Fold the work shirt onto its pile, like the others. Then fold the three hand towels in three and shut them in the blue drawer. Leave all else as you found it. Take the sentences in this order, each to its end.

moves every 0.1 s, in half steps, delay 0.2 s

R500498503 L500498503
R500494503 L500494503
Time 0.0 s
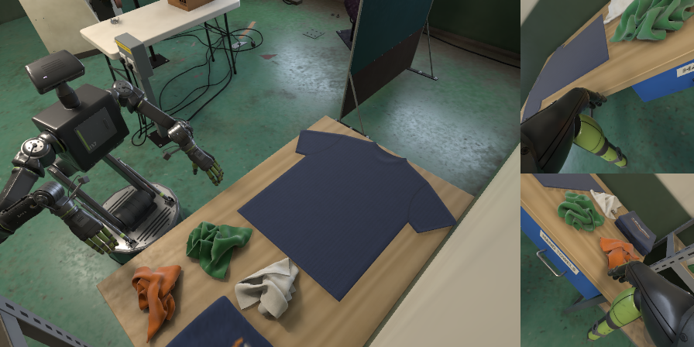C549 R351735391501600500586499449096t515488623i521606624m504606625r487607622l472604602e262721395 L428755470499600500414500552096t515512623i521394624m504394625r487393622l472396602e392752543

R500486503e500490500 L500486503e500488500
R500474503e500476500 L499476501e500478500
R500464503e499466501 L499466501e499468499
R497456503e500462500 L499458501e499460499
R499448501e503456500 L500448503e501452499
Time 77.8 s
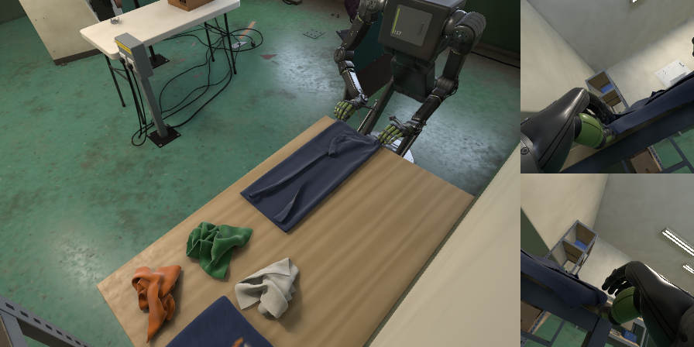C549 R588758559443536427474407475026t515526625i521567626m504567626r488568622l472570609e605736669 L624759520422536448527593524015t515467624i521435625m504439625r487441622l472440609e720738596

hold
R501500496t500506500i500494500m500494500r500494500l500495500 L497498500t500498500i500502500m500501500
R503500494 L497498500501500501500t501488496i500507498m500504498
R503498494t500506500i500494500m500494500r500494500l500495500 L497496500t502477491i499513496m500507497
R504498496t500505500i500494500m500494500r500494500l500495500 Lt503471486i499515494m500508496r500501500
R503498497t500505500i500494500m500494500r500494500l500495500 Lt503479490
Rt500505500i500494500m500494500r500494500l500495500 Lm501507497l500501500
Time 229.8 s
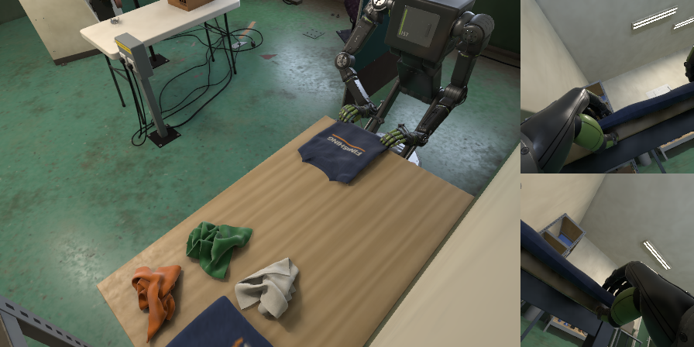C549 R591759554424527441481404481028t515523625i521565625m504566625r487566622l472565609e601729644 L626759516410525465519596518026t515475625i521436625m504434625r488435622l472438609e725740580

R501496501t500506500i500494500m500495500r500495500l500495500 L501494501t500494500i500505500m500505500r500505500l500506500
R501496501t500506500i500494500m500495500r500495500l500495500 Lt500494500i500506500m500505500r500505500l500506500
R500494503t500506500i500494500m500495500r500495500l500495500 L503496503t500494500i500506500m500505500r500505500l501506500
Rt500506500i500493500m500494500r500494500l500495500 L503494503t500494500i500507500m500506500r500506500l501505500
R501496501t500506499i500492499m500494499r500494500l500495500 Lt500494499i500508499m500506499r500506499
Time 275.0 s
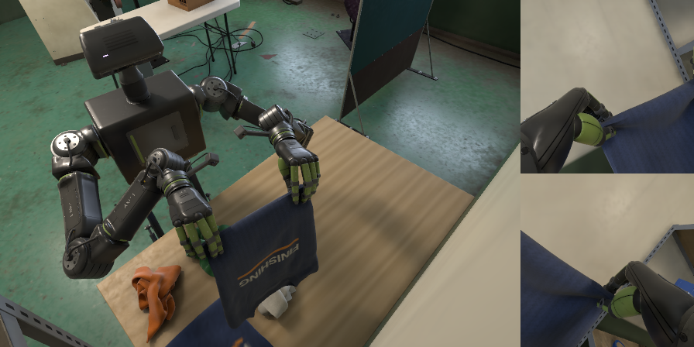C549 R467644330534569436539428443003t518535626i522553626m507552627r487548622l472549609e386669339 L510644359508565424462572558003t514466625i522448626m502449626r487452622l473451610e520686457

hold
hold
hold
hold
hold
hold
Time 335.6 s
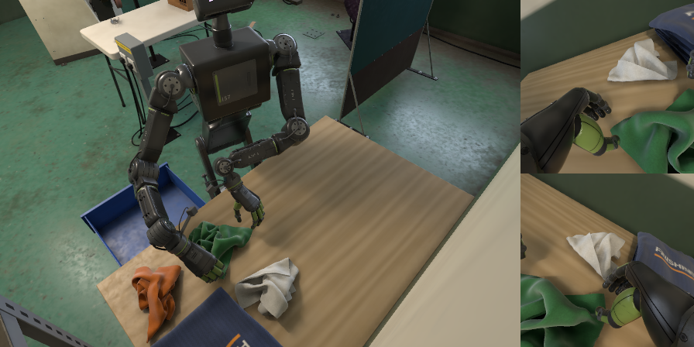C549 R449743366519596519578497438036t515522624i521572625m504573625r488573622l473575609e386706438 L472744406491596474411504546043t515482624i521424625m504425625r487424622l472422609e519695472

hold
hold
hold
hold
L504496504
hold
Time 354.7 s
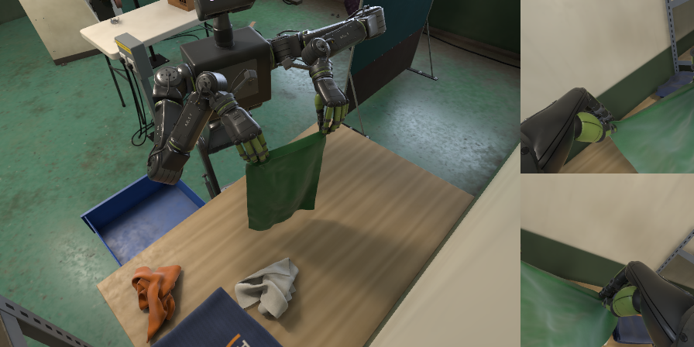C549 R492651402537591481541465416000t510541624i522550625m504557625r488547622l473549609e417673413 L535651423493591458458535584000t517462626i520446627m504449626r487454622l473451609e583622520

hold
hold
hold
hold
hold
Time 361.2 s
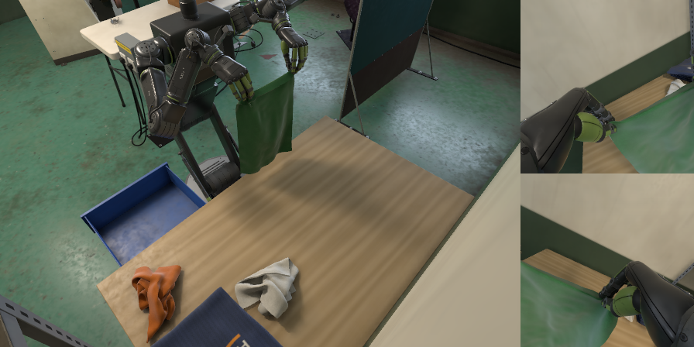C549 R482651472540591490561465428000t510541624i522550625m504557625r488547622l473549609e407673464 L518651503503591458439535571000t516462626i520446627m504448626r487454622l473451609e541622608

B490500505
B491500504
B492500504
B493500504
B493500504
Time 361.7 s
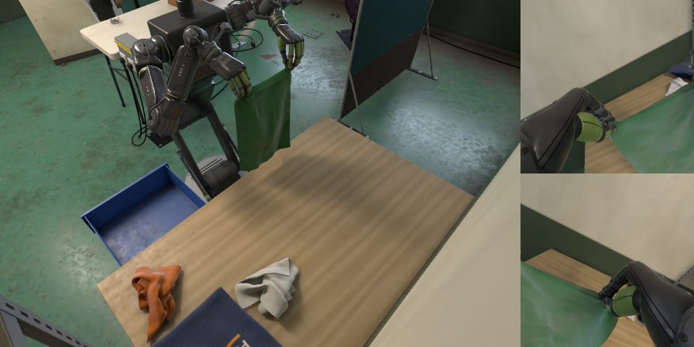C549 R480651477540591491562465430000t510541624i522550625m504557625r488547622l473549609e405673468 L516651509504591458438535570000t516462626i520446627m504448626r487454622l473451609e537622614

B494500503
B494500503
B495500502
B496500502
B497500501
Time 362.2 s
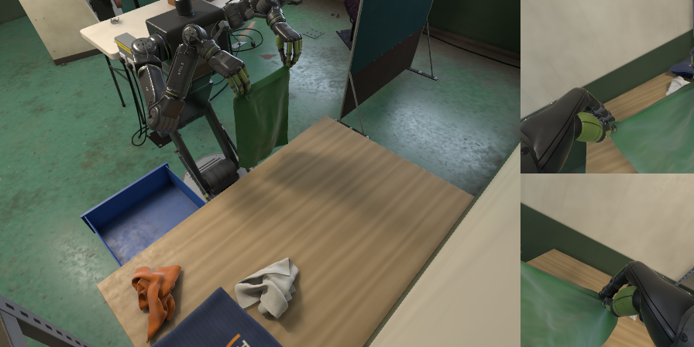C549 R479651481541591492563466430000t510541624i522550625m504557625r488547622l473549609e404673470 L515651513504591458437535569000t516462626i520446627m504448626r487454622l473451609e534622619

B498500501
hold
hold
hold
hold
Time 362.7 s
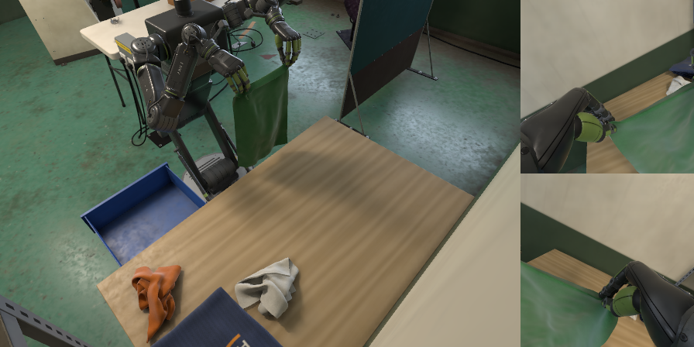C549 R479651482541591492563465431000t510541624i522550625m504557625r488547622l473549609e404673471 L514651514505591458437535569000t516462626i520446627m504448626r487454622l473451609e533622620

hold
hold
hold
hold
hold
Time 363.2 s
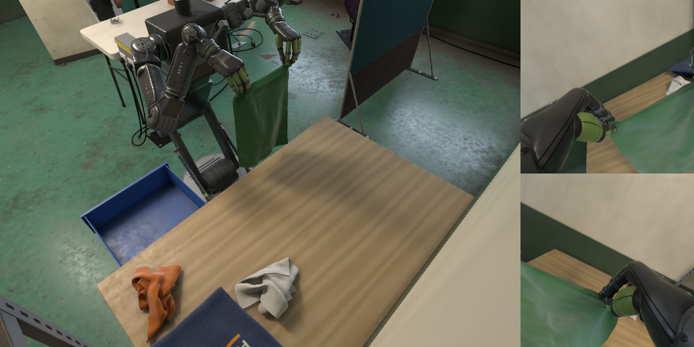C549 R479651482541591492563465431000t510541624i522550625m504557625r488547622l473549609e404673471 L514651514505591458437535569000t516462626i520446627m504448626r487454622l473451609e533622620

hold
hold
hold
hold
hold
hold
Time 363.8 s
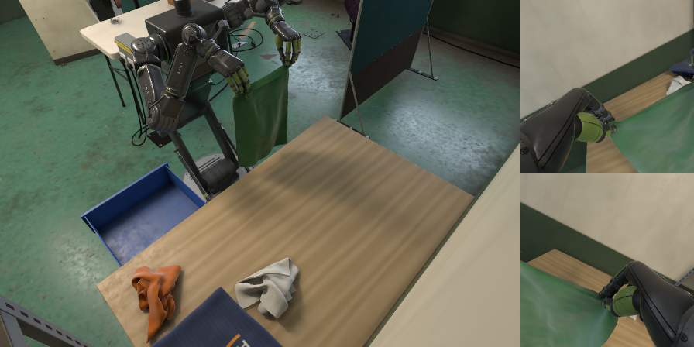C549 R479651482541591492563465431000t510541624i522550625m504557625r488547622l473549609e404673471 L514651514505591458437535569000t516462626i520446627m504448626r487454622l473451609e533622620

R495502506 L495502506
R490508510e486496495 L489508512
R485514516501500501500e473492488 L485514516501500501500
R481516518e468490487 L481518518
R482520519501498501500e467492488 L481522518503500503500
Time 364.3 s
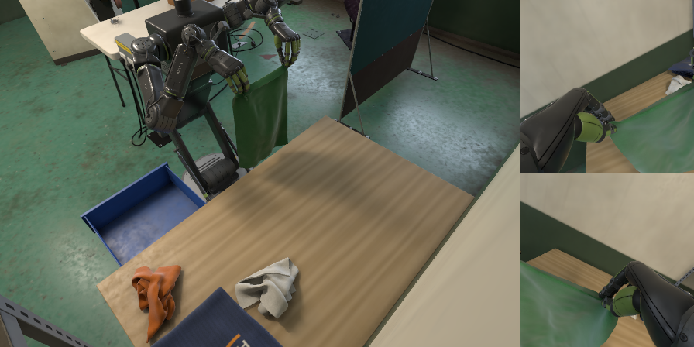C549 R478652483540591492563466431000t510541624i522550625m504557625r488547622l473549609e403673471 L513652516505591458437535569000t516462626i520446627m504448626r487454622l473451609e533622621

R484524518501498501500e464492488 L482524516
R488526513e466494490 L485526513501498501500
R488530510503500503500e474506495 L489530512504498501500
R489532509e484516502 L490532510
R492534509503500503500e484522502 L492534509501500501500
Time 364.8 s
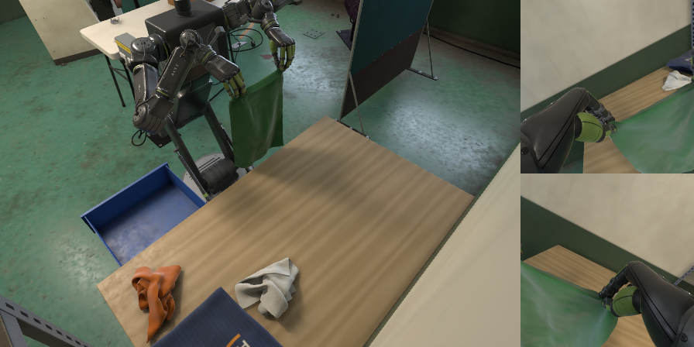C549 R474659487540592493564467431000t510541624i522550625m504557625r488547622l473549609e394670468 L509659520503592460435533569000t516462626i520446627m504448626r487454622l473451609e534624622

R493536507 L493536507501500501500
R496534504501500501500 L496534504503500503500
R499534501503500503500 L499536501
R503534497 L503534497501500501500
R507532490501500501500 L507530493501500501500
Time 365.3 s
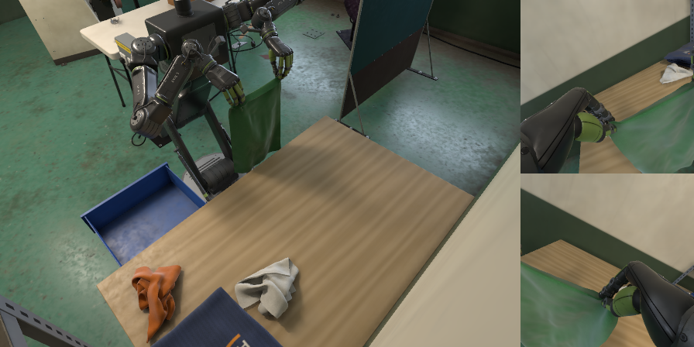C549 R473669489538593495565470430000t510541624i522550625m504557625r488547622l473549609e390676469 L508669521502593462435529570000t516462626i520446627m504448626r487454622l473451609e535627621

R509526487501500501500 L511526488503500503500
R514520485501500501500 L512520484
R516514482501500501500 L518516481501500501500
R521512478 L521512478e501504487
R523510475501500501500 L523510475e501500487
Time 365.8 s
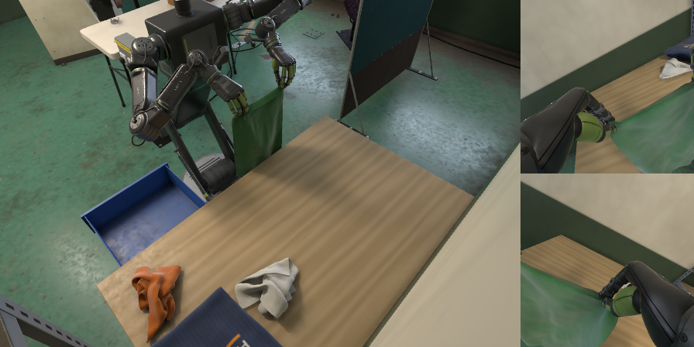C549 R476677485536593497565473429000t510540624i522550625m504557625r488547622l473549609e387680470 L511677518500593464434527570000t516462626i520446627m504448626r487454622l473451609e536632618

R525510474 L525506474501500501500
R525508474503500500500 L525508474
R523510472e513510507 L523510475
R522510474500500500500e513512507 L523510475500500500500
R521512478500500500500 L522512477
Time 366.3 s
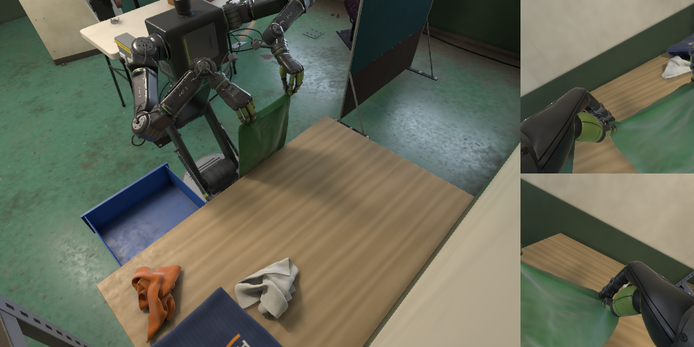C549 R483680478535594499566475429000t510540624i522550625m504557625r488547622l473549609e388681471 L518680510499594465434525571000t516462626i520446627m504448626r487454622l473451609e536633615

R519512480 L520514478
R518514478500500500500 L519516480501500501500
R518516478 L519516480
R519518480500500500500 L519516480
R519518480 L518518481
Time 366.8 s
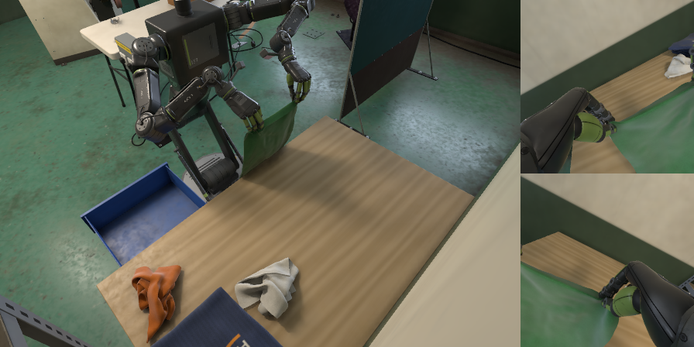C549 R489684471534594500566476429000t510540624i522550625m504557625r488547622l473549609e391684472 L524685504498594466434524571000t516462626i520446627m504448626r487454622l473451609e537635610

R519518480500500500500 L518518481e499506483
R518518481 L521518481
R518520481501500501500 L519518480
R516522480 L518520481501500501500
R518520481 L518520481
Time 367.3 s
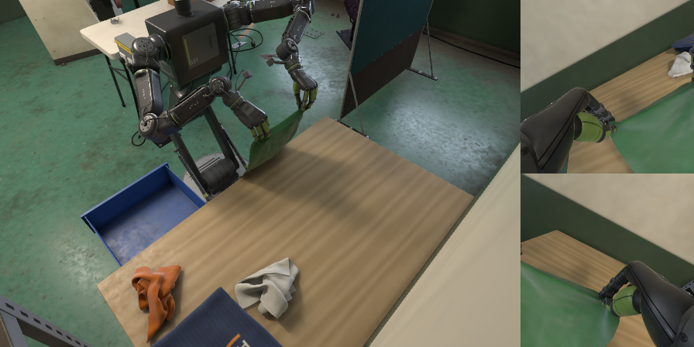C549 R494690465534594500566477429000t510540624i522550625m504557625r488547622l473549609e393685473 L530690498498594467434524571000t516462626i520446627m504448626r487454622l473451609e537638606

R518520481 L516522482
R515522481 L516524482
R515524481500500500500 L516524482
R516524482 L516524482
R516524482 L516524482
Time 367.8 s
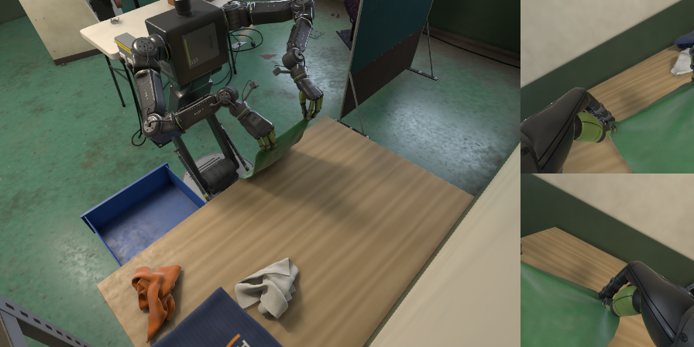C549 R500697460533594501567477429000t510540624i522550625m504557625r488547622l473549609e395687474 L535697492497594467434523572000t516462626i520446627m504448626r487454622l473451609e536642601

R515524484 L516524485501498501500e495510476
R512522487 L514522485e495510479
R510518490500500500500 L510516490e497510486
R505512491 L505512494e497508486
R503504497 L503504497
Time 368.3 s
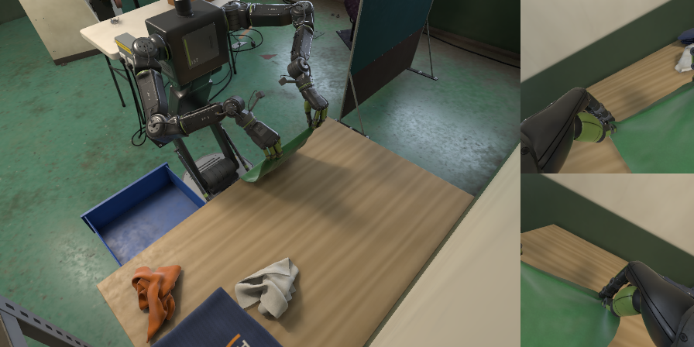C549 R504704455533595501567478429000t510540624i522550625m504557625r488547622l473549609e398688476 L539704487496595468433521571000t516462626i520446627m504448626r487454622l473451609e535645596

R499500501
hold
hold
hold
hold
R497496500
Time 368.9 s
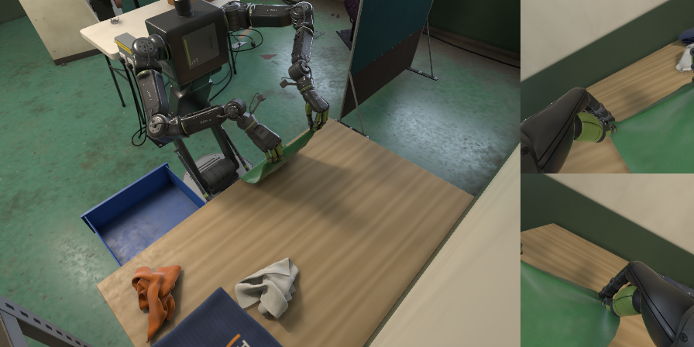C549 R505705454533595501567478429000t510540624i522550625m504557625r488547622l473549609e399689476 L540705487497595468433522571000t516462626i520446627m504448626r487454622l473451609e535646595

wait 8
R503500497 L501500499
R505502494 L505504494499500499500
R510506490499500499500 L510508490497500497500
R512510487497500497500 L512510487496500499500
R515512484497500497500 L514510485497500497500
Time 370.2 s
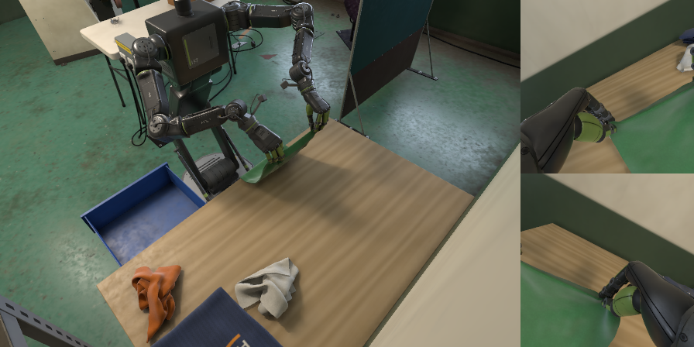C549 R506706453533595501566478429000t510540624i522550625m504557625r488547622l473549609e399689476 L541706485497594467434523571000t516462626i520446627m504448626r487454622l473451609e535647594

R515512484497500497500 L515510484497500497500
R515510481496502496500 L516512482496500496500
R515512481 L518514484496500496500
R515514484497500497500 L516512485496500496500
R515512484496500496500 L515512484
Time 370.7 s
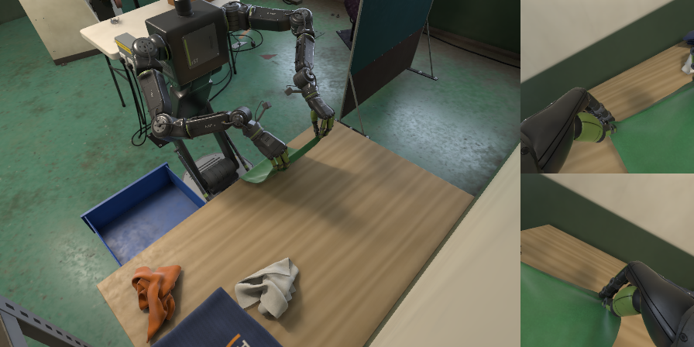C549 R511709448535594498565474429000t510540624i522550625m504557625r488547622l473549609e402689477 L546709480499593464434527571000t516462626i520446627m504448626r487454622l473451609e534651591

R515512484497500494500 L515512484497500497500
R515512484497500494500 L515514484496500496500
R514512483496500496500 L516514485496500496500
R514514483496500496500 L515514484496500496500e489518476
R515514484496500496500e517494505 L515514484494500495500e489516476
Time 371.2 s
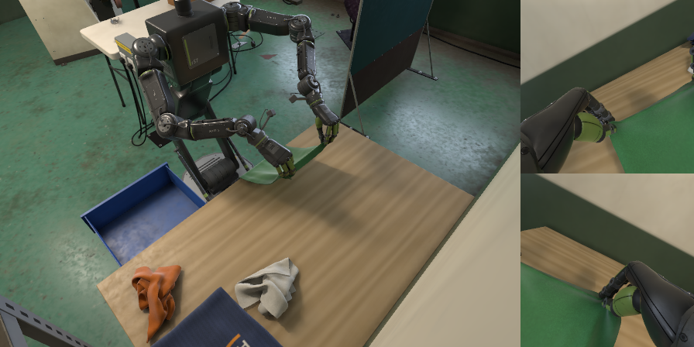C549 R515713443538592496565470430000t510540624i522550625m504557625r488547622l473549609e406690479 L550714475502592462435530570000t516462626i520446627m504448626r487454622l473451609e532655587

R515514484496500496500 L515514484
R515512484496500496500 L515514484496500496500
R514514485496500496500 L515516487496498496500
R514512485496500496500 L514514485496498496500
R511512485496502496500 L512512487496500496500
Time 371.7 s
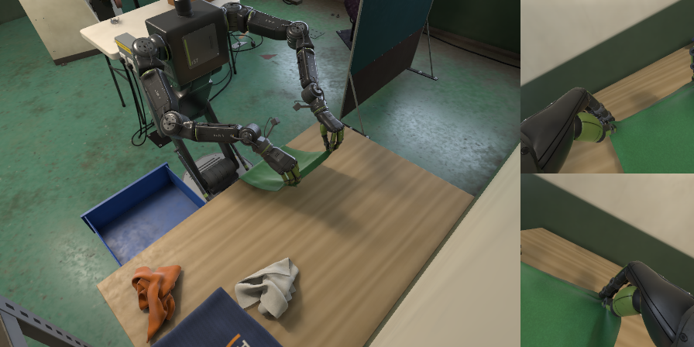C549 R520718438541591493564465431000t510541624i522550625m504557625r488547622l473549609e410689481 L555718470505591458437535569000t516462626i520446627m504448626r487454622l473451609e530659582

R508510491496502496500 L510508490496500496500
R505506494 L505506494
R501502499 L501500499499500499500
hold
R496498502
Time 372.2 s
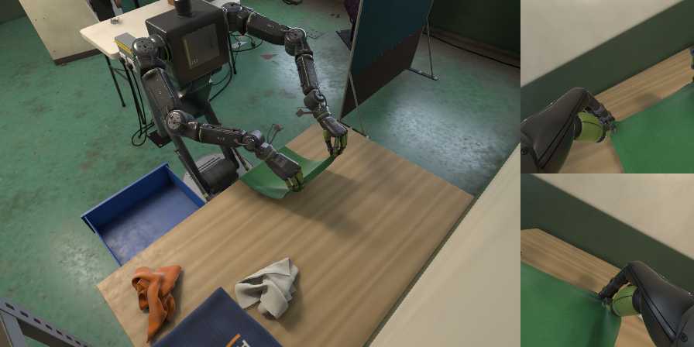C549 R523721434544589490562462432000t510541624i522550625m504557625r488547622l473549609e414689483 L558721467507589455437539568000t516462626i520446627m504448626r487454622l473451609e527664578

L497498503
hold
hold
hold
hold
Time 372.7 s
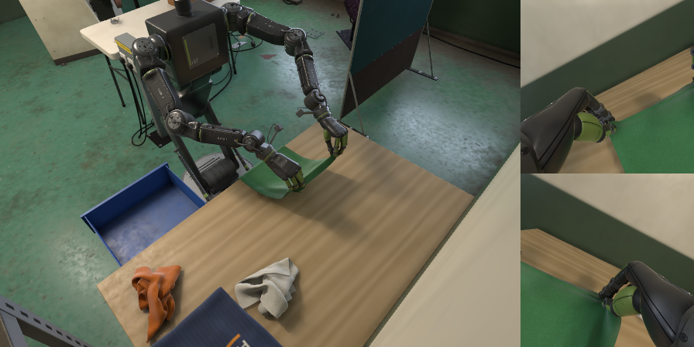C549 R523721434544589490562462432000t510541624i522550625m504557625r488547622l473549609e414689483 L558721467507589455437539568000t516462626i520446627m504448626r487454622l473451609e527664578

hold
hold
R497504503 L497504503
R497510503 L497510503
R496516504 L496516504
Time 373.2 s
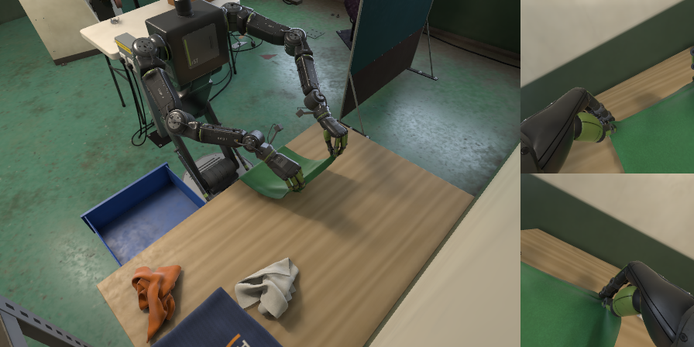C549 R523721434544589489562462432000t510541624i522550625m504557625r488547622l473549609e414689483 L558721467507589455438539568000t516462626i520446627m504448626r487454622l473451609e527664578

R496520504500498500500 L495520506501500501500
R492522506 L493522507
R490522507 L492522509
R489520509501500501500 L491522513
R489518512 L491518513
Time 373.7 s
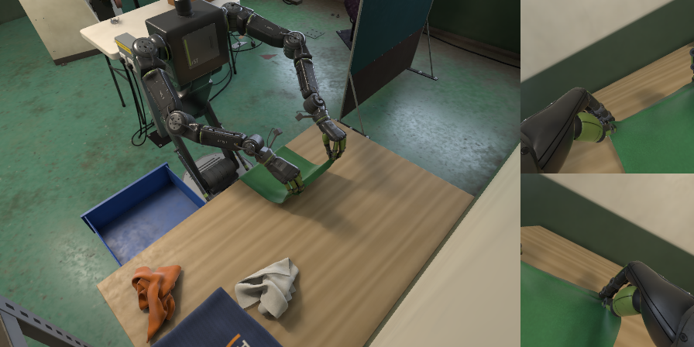C549 R522727435543589490563462432000t510541624i522550625m504557625r488547622l473549609e414691484 L557727467506590456437538568000t516462626i520446627m504448626r487454622l473451609e526668577

R486516515499500501500 L486518515
R484516518497500500500 L482516516
R481512518497500497500 L481514520499498499500
R479512522 L479510522e505512518
R479510522499500499500 L479510522497500497500
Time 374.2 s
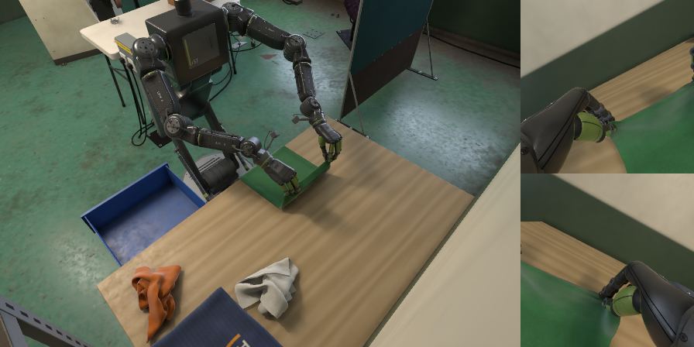C549 R520732438543590490563462432000t510541624i522550625m504557625r488547622l473549609e411695485 L554733471507590456437538568000t516462626i520446627m504448626r487454622l473451609e527673581

R481508520497500497500 L482506522
R479506522497500497500 L479508522497500497500
R478504521497500497500 L480504522497500497500
R478504521497500497500 L477506522497500497500
R479506522497500497500e477514504 L479504522497500497500
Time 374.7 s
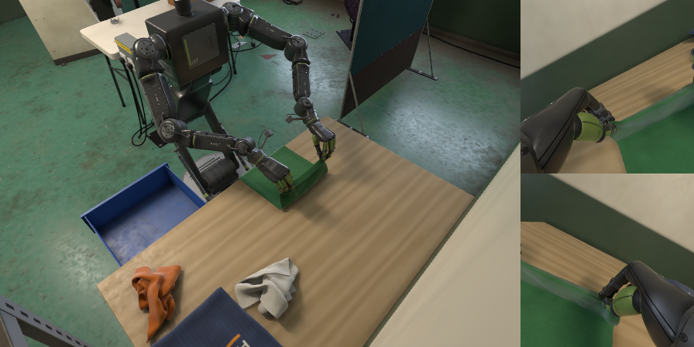C549 R515735444545588488562459433000t510541624i522550625m504557625r488547622l473549609e404702487 L550736476509588454438541567000t516462626i520446627m504448626r487454622l473451609e528677587

R481508520497500497500e479514505 L481508520497500497500
R479508519496500496500e479516511 L482506519496500496500
R481510520496500496500e481520515 L482512519496500496500
R482512519496500496500 L482512519496500496500
R484516518496500496500 L482516519496500496500
